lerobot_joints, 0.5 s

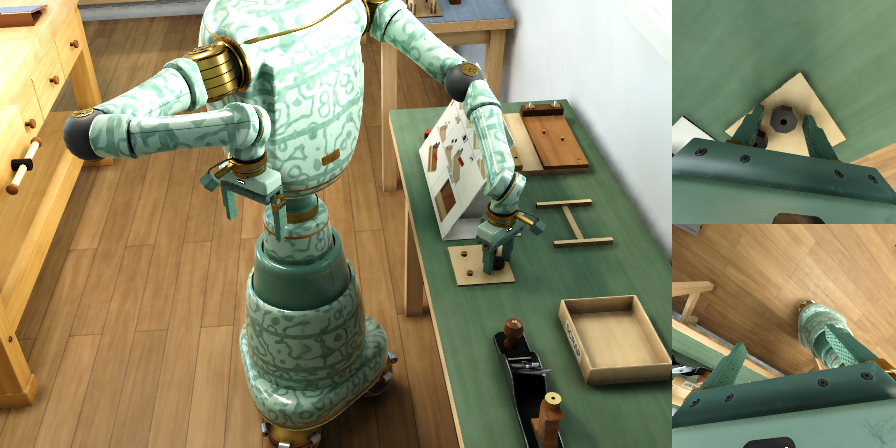R joints 111 86 -99 128 -124 117 -96, 329 -380 298, -1 0 -100, -99 -15 1, 110. L joints 73 8 -99 44 105 -78 58, 561 111 23, 0 0 -100, -7 -100 0, 55. Torso joints 389. Base. Camera 1286 -1091 1157, -58 56 -59, 72 70 -4
{"right_j1.pos": 111.1, "right_j2.pos": 86.0, "right_j3.pos": -99.2, "right_j4.pos": 128.1, "right_j5.pos": -123.7, "right_j6.pos": 117.4, "right_j7.pos": -96.0, "right_grip.pos": 100, "left_j1.pos": 73.2, "left_j2.pos": 7.9, "left_j3.pos": -99.2, "left_j4.pos": 44.2, "left_j5.pos": 105.1, "left_j6.pos": -78.3, "left_j7.pos": 57.6, "left_grip.pos": 50, "t1.pos": 389.2, "forward.pos": 0.0, "left.pos": 0.0, "turn_left.pos": 0.0}

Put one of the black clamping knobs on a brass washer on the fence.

{"right_j1.pos": 111.1, "right_j2.pos": 86.0, "right_j3.pos": -99.2, "right_j4.pos": 128.1, "right_j5.pos": -123.7, "right_j6.pos": 117.4, "right_j7.pos": -96.0, "right_grip.pos": 100, "left_j1.pos": 73.2, "left_j2.pos": 7.9, "left_j3.pos": -99.2, "left_j4.pos": 44.3, "left_j5.pos": 105.0, "left_j6.pos": -78.3, "left_j7.pos": 57.6, "left_grip.pos": 0, "t1.pos": 389.2, "forward.pos": -0.1, "left.pos": -0.1, "turn_left.pos": 0.0}
